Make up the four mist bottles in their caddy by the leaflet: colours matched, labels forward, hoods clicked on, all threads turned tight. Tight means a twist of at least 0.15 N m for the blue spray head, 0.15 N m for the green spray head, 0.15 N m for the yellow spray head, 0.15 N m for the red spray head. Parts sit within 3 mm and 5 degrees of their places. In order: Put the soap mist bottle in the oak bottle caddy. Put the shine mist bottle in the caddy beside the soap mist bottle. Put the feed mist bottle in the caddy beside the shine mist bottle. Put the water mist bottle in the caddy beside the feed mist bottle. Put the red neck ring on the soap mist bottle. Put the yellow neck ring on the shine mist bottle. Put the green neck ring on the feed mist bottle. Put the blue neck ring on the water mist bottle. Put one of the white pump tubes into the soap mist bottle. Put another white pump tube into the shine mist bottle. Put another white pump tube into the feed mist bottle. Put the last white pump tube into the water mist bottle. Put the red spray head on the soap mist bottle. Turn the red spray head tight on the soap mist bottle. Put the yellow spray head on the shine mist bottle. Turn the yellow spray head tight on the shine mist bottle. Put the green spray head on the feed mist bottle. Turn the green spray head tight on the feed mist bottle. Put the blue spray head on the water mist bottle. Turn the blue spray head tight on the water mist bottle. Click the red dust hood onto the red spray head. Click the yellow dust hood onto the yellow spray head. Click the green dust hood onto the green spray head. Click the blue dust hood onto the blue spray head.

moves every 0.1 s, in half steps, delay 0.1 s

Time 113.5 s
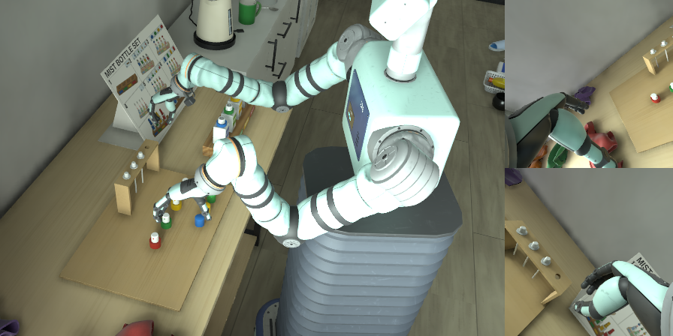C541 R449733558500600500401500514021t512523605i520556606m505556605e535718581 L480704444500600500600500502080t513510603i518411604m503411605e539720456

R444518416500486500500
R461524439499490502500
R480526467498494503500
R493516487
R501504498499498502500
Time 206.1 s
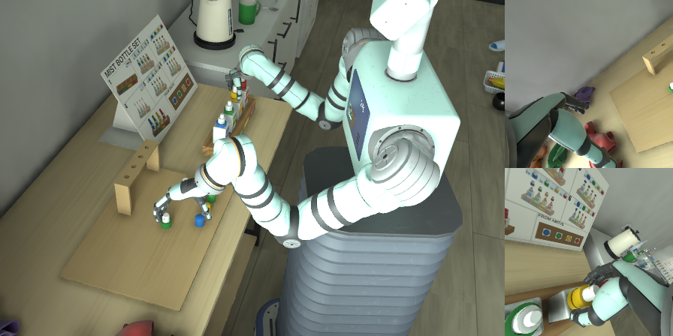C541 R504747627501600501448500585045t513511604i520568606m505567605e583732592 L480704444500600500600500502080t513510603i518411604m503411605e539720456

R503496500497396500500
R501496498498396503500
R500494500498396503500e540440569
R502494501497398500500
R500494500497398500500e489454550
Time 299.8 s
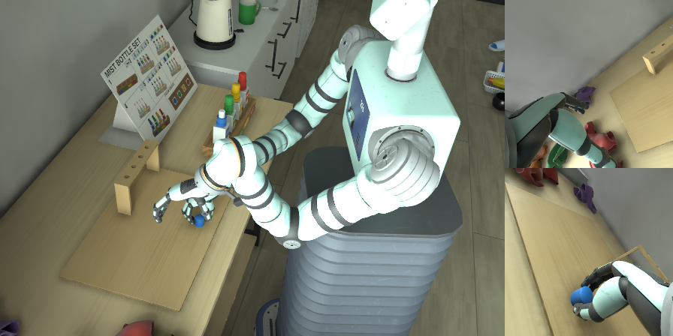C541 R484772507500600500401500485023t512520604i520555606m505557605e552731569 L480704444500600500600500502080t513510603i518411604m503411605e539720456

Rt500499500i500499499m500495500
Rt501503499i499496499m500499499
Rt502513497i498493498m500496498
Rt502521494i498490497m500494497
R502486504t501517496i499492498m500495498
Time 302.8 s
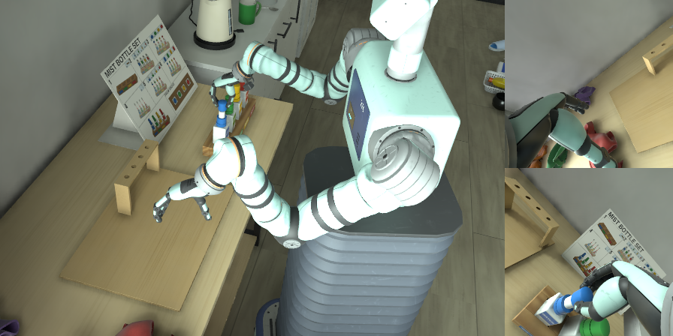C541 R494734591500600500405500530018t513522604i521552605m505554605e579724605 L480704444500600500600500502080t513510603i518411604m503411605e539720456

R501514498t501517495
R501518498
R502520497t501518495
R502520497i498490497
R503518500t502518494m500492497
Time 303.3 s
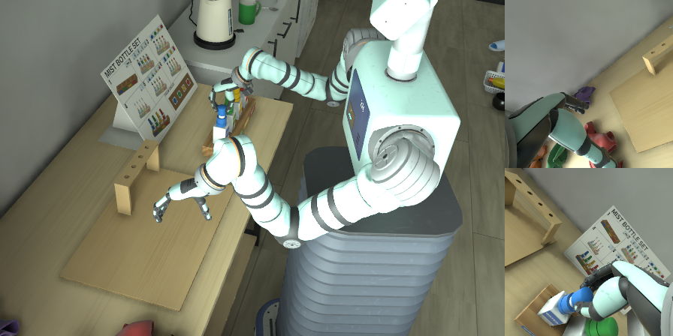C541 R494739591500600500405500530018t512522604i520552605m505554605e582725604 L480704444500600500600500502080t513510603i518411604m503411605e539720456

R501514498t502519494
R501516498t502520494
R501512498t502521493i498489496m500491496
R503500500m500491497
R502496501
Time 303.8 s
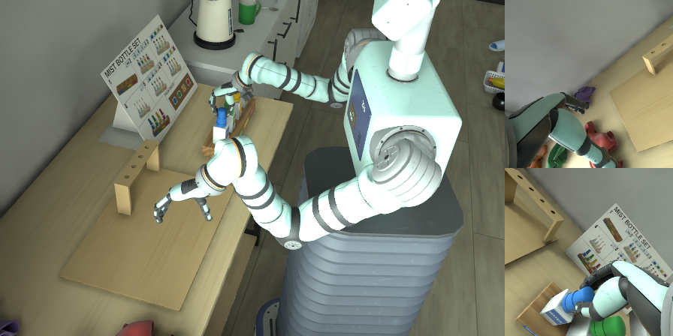C541 R494741591500600500405500530017t512523604i520551605m505554604e583725604 L480704444500600500600500502080t513510603i518411604m503411605e539721455

R500496500
hold
hold
hold
hold
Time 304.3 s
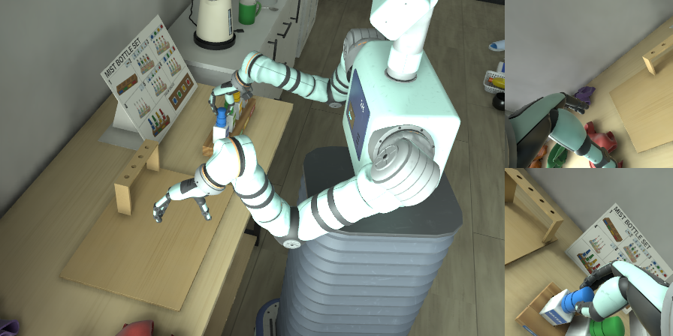C541 R494741591500600500405500530018t512523604i521551605m506555605e582725604 L480704444500600500600500502080t513510603i518411604m503411605e539720456

Rt502510497i499495498m500495498
R501494498t500501500i500499500m500499500
Rt500499500i500501500m500501500
R501490498t500499500i500502500m500502500
R504474498t500499500i500502500m500503500
R506452499t500498500i500503500m500503500
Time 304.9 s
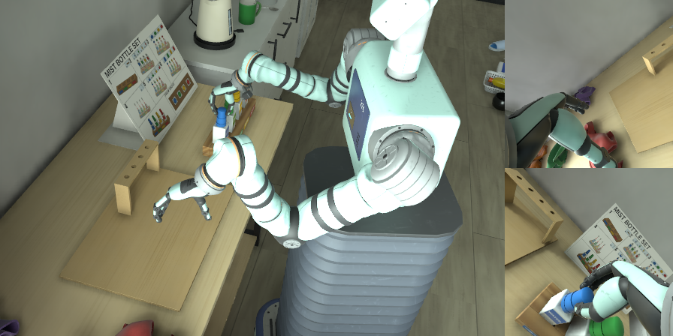C541 R494740591500600499405500530022t512520604i521553606m506556605e581725604 L480704444500600500600500502080t513510603i518411604m503411605e539720456

R509424505t500492500i500511500m500508500
R517402514t501493500i499510500
R532406530t501496500m500505500
R543422539
R541444535e517468536
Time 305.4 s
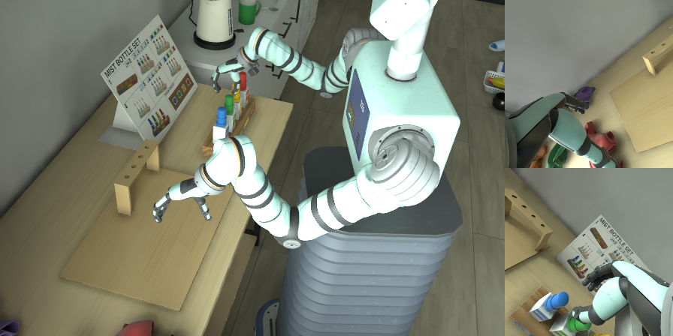C541 R499719596499600500405500530038t512514604i520564606m506564605e578716614 L480704444500600500600500502080t513510603i518411604m503411605e539720456

R530464526e516478522
R516480512e509486512
Re501494506
hold
hold
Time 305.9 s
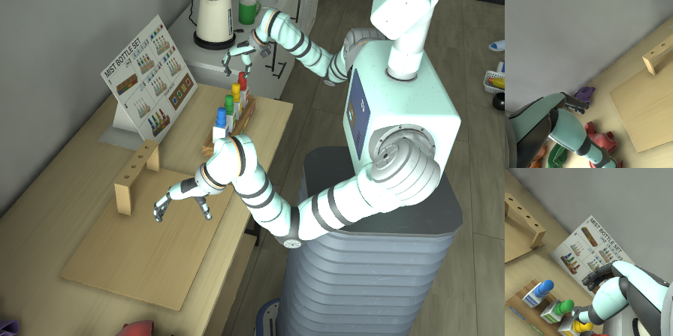C541 R504712601500600500405500530038t512514604i520564606m506564605e580713617 L480704444500600500600500502080t513510603i518411604m503411605e539721456

hold
hold
R504496498
R505496497
hold
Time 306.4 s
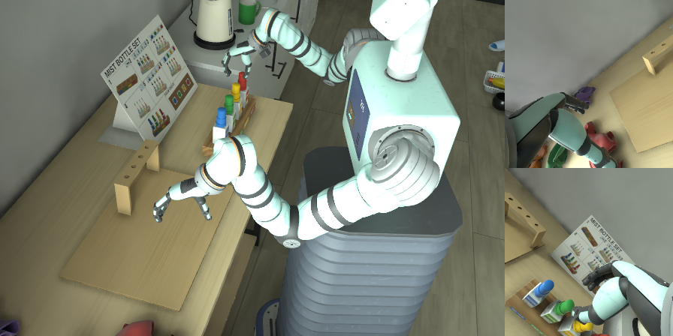C541 R504712601500600499405500530038t512514604i520564606m506564605e581713617 L480704444500600500600500502080t513510603i518411604m503411605e539720456

hold
hold
hold
hold
hold
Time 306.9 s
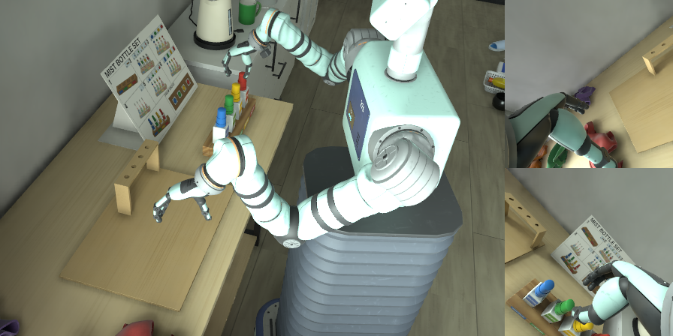C541 R504712601500600500405500530038t512514604i520564606m506564605e581713617 L480704444500600500600500502080t513510603i518411604m503411605e539720456

hold
hold
hold
hold
hold
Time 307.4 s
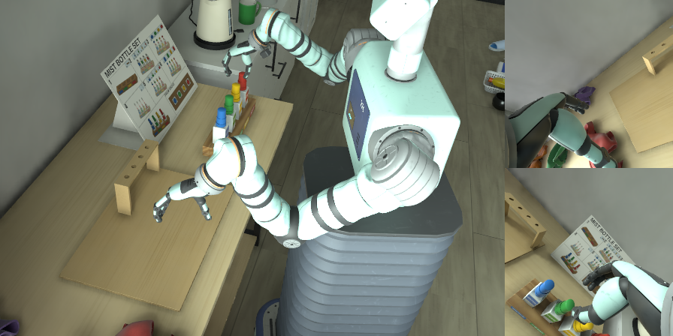C541 R504712601500600500405500530038t512514604i520564606m506564605e581713617 L480704444500600500600500502080t513510603i518411604m503411605e539720456

done
